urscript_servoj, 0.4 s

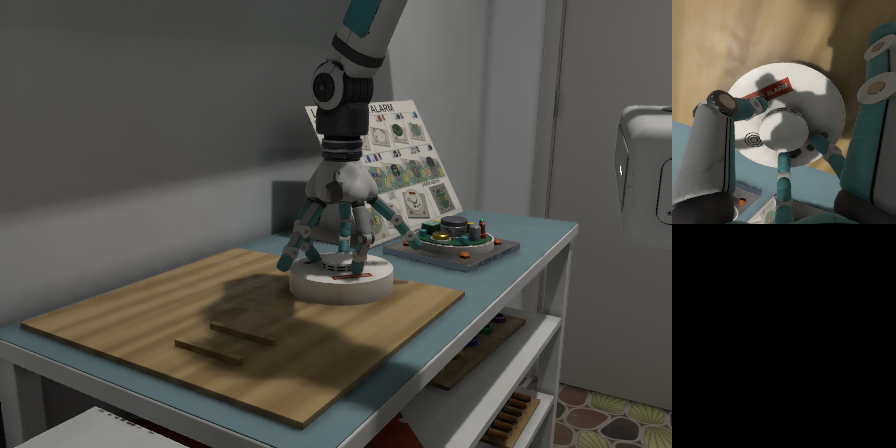R joints 21 41 108 1 30 16, 528 -179 57, 0 1 -100, 79 -61 0, 72, tips 0 -44 146, 112 -36 129, 26 35 146, -26 35 146, -112 -36 129. Torso joints 753. Base. Camera 187 655 326, 38 -90 -23, -92 -39 0
servoj([0.3686, 0.7230, 1.8902, 0.0100, 0.5302, 0.2757])
rq_move(139)
set_thumb([0.000, -0.044, 0.146])
set_index([0.112, -0.036, 0.129])
set_middle([0.026, 0.035, 0.146])
set_ring([-0.026, 0.035, 0.146])
set_little([-0.112, -0.036, 0.129])
set_torso([0.753])
set_base([0.000, 0.000, 0.0000])

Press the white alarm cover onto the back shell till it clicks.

rq_move(155)
set_thumb([0.000, -0.038, 0.146])
set_index([0.112, -0.036, 0.130])
set_middle([0.023, 0.032, 0.146])
set_ring([-0.022, 0.032, 0.146])
set_little([-0.112, -0.036, 0.130])
